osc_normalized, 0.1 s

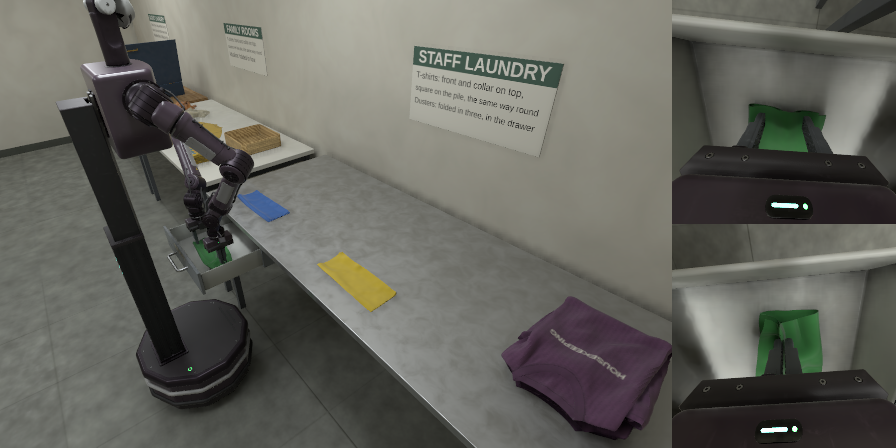R 194 -127 705, 0 -2 -100, -100 -2 0, 3. L 192 104 693, 0 0 -100, 100 1 0, 53. Base. Camera -159 -1478 1693, 49 69 -54, 80 -59 -4

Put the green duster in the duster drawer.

[0.004, -0.008, -0.009, 0.000, 0.000, 0.000, 0.92, 0.000, 0.000, 0.000, 0.000, 0.000, 0.000, 0.03, 0.000, 0.000, 0.000]
